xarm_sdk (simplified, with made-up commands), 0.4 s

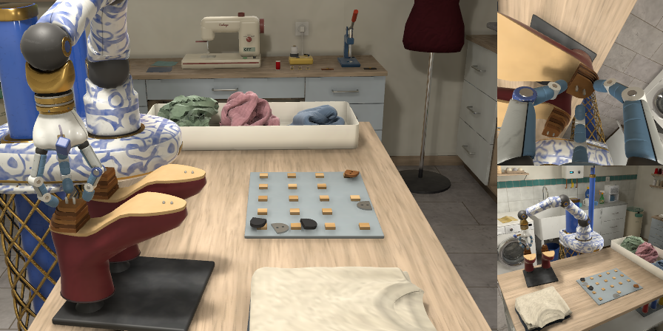R 123 -552 242, 1 2 -100, -99 14 -1, 47, tips 0 -31 146, 27 16 146, -27 16 146. Base. Camera 463 -1462 637, -3 93 -36, 100 3 -2
arm.set_servo_cartesian([122.6, -551.9, 241.7, -179.6, 1.2, -97.9])
arm.set_gripper_position(280)
arm.move_thumb(0.0, -31.0, 146.2)
arm.move_index(27.2, 16.1, 146.1)
arm.move_middle(-27.2, 15.8, 146.3)
base.move(0.0, 0.0, 0.0)

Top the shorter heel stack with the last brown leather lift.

arm.set_servo_cartesian([180.5, -489.4, 274.1, -179.8, 1.2, -91.8])
arm.set_gripper_position(284)
arm.move_thumb(0.0, -31.8, 146.2)
arm.move_index(27.0, 16.1, 146.6)
arm.move_middle(-27.2, 15.7, 146.9)
base.move(-0.2, 0.0, 0.0)
